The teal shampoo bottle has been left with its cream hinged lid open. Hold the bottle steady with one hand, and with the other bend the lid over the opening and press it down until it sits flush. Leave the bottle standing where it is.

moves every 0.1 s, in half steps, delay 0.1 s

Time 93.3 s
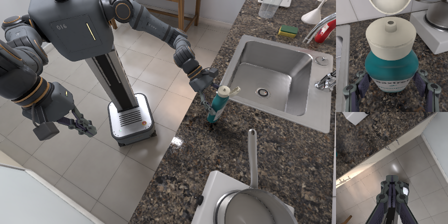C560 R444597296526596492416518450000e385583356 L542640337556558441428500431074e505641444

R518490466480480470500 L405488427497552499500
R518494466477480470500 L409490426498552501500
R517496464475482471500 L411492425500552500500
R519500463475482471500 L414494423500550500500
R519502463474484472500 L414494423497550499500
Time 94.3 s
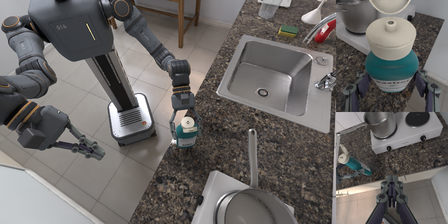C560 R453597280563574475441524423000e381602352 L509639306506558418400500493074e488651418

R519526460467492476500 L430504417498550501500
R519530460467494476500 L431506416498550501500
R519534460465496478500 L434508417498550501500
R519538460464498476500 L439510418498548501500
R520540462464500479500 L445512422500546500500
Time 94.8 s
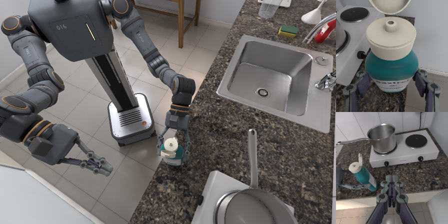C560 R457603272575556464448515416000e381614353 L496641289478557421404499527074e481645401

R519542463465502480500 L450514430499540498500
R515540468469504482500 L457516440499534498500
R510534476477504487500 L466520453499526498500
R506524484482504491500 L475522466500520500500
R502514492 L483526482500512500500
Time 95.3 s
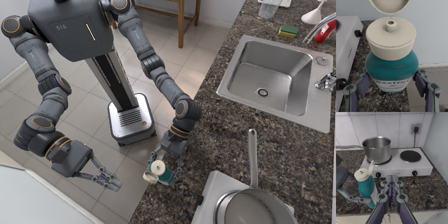C560 R462611264580537453449503414000e380624356 L487644275457557430415500552074e477630387

L491526494
L497524502500502500500
L498518504
L496510505
hold
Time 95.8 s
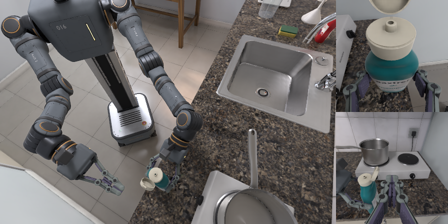C560 R462613262581533451448500415000e380626357 L485650271453557432418500557074e476624384

L496498505
hold
hold
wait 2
R494494506 L496494508
hold
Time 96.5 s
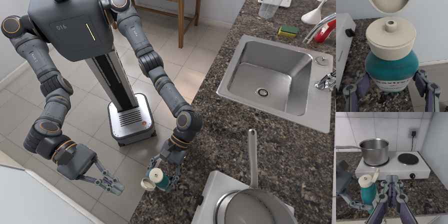C560 R462613262581533451448500415000e380626357 L485651271453557433418500557074e476624384

R494494506 L496494508
hold
hold
R499498503
R512506499
R529516493
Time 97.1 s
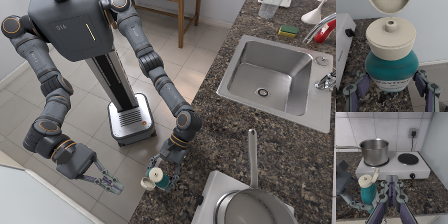C560 R462613263581533451448500415000e380627357 L485651272453557433418500557074e476625384

R544526487
R555530485499498498500
R552524494499496498500
R542514505500494500500
R531498520500490500500
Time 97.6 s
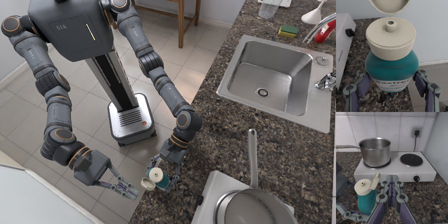C560 R472618260581532452449500414000e382619355 L485651272453557433418500557074e476625384

R523484530500488500500
R520478537500484500500
R520478540500484500500
R518482541500482500500
R516490542500482500500
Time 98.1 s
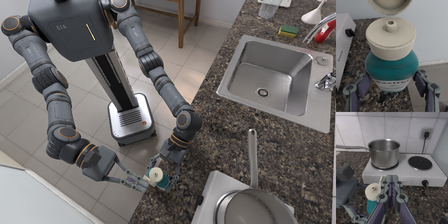C560 R478616265585533459457500410000e384613355 L485651272453557433418500557074e476625384

R515496543499482498500
R516502545499484498500
R516504542499484498500
R516506542500484500500
R516512538500484500500
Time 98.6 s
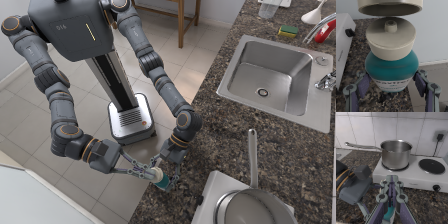C560 R482616272589532469467500405000e385614356 L485651272453557433418500557074e476625384

R511520534500486500500
R504524524
R498526516
R497526509
R496530508
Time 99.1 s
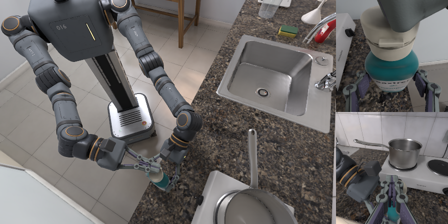C560 R484620276592532475474500403000e385614356 L485651272453557433418499557074e476625384

R494538506
R495546503
R496554501
R496560501
hold
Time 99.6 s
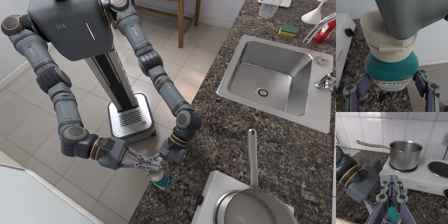C560 R484621277593528475474499403000e385616357 L485651273453557433418499557074e476624384

R497556499
hold
hold
R498556497
hold
R498554497
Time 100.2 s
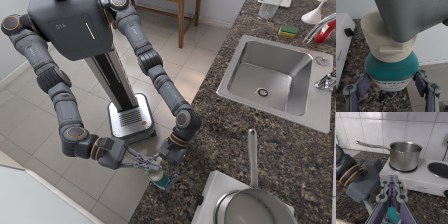C560 R484621277593526475474499403000e385617357 L484651273453557433418499557074e476624384

R499540498
R499522498
R499498498
R497474499 L500490500
R484452501 L502474503497498499500
R466432504501500502540 L505456514500494500500
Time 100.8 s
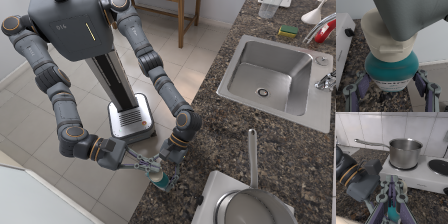C560 R484620276592532476474500403000e385614356 L485651272453557433418500557074e476625384

R432432507500500500540 L512446540500484500500
R407450510500500500540 L523446562500472500500
R391466506500500500540 L538458581500460500500
R389476503500500500540 L546468590498454501500
R403482503500500500540 L554476594500450500500
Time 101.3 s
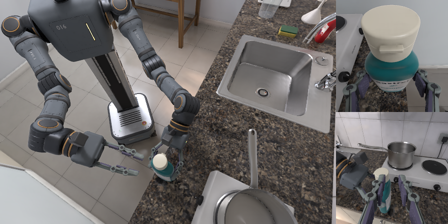C560 R471609276591533475474500403035e382621356 L490642281465558426409500543074e478636391

R422486502500498500540 L558480596500450500500
R449490503499498498540 L559482595500448500500
R472494502499498498536 L564484594500448500500
R488496503500500500500 L567488592500448500500
L571490590500448500500
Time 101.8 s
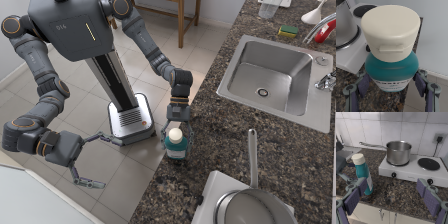C560 R459607277592532476475500403104e376628355 L502639299493557419400500509074e484649409

R497498502 L575490589500448500500
L577492588499448498500
L578492587499446498500
L582494585499446498500
L586496584500446500500
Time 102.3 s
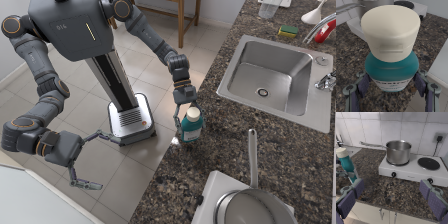C560 R459608277591533476474500403106e376628355 L517638316521557421404499474074e493651426

L590498584500446500500
L593500584500446500500
L595502583499446498500
L597502582501446497500
L599504582501446497500
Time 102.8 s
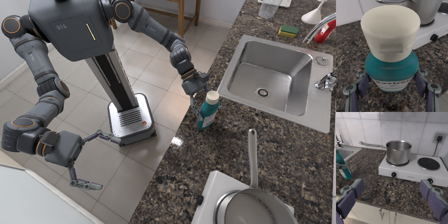C560 R459608276591533476474500403106e376628355 L535639332547557433419499441074e503644441

L603506580502446499500
L604510579500446500500
L600514572500450500500
L591518566500454500500
L573522554501464497500
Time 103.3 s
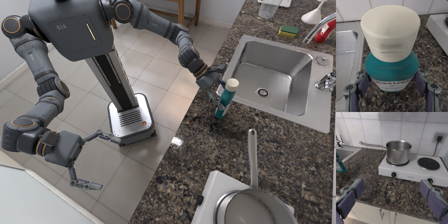C560 R459608276591533476474500403106e376628355 L555641346567558454444499417074e508636448

L555528542501472497500
L535532530501482497500
L517532518
L506528508500496500500
L501520504
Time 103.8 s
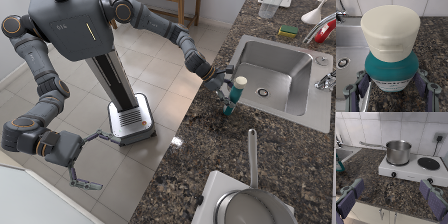C560 R459608276591533476474500403106e376628355 L564648352574557465457500409074e508637450

L497512502
hold
L495500503
hold
hold
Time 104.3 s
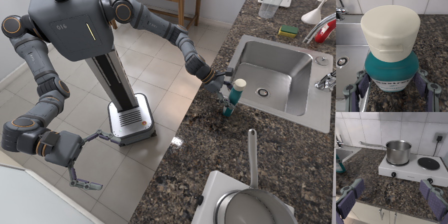C560 R459608276591533476474500403106e376628355 L564651352574557465458500409074e507638450

hold
hold
hold
L498496501
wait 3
L497496502500500500525
hold
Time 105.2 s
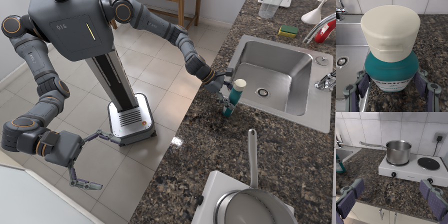C560 R459608276591533476474500403106e376628355 L564651352574557465458500409074e507639449

hold
L497498502
hold
hold
L493494504500498500507
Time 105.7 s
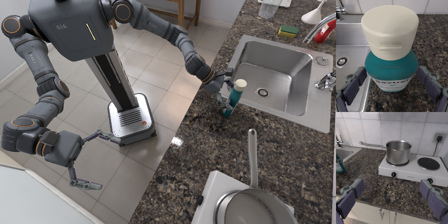C560 R459608277591533476474500403106e376628355 L564651352574557465458500409099e506639449

L481482511500496500500
L459468518499492498500
L434448523499486498500
L414436529500482500500
L403428527500480500500
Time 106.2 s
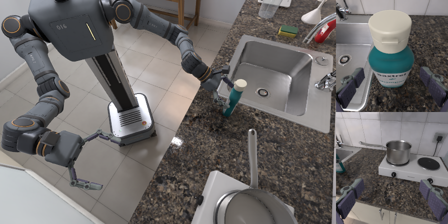C560 R459608277591533476474500403106e376628355 L560647354576557468461500408106e507638450

L406430525500482500500
L421442519500484500500
R497498502 L444458514500488500500
L467476508
hold
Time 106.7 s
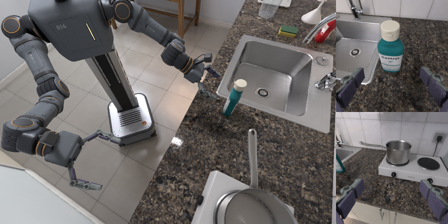C560 R459608276591533476474500403106e376628355 L543635358579557476471499404106e501646441

hold
L495496503
hold
hold
hold
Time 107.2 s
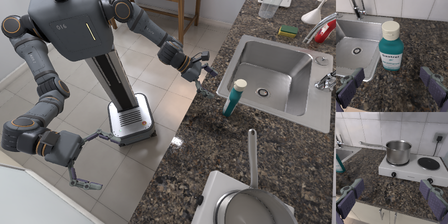C560 R459608277591533476474500403106e376628355 L542634358579557477473499404106e499648438

hold
hold
hold
hold
hold
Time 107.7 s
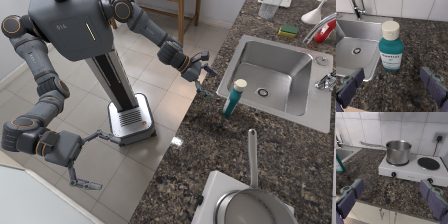C560 R459608277591533476474500403106e376628355 L541634358579557477473499404106e499648438

hold
hold
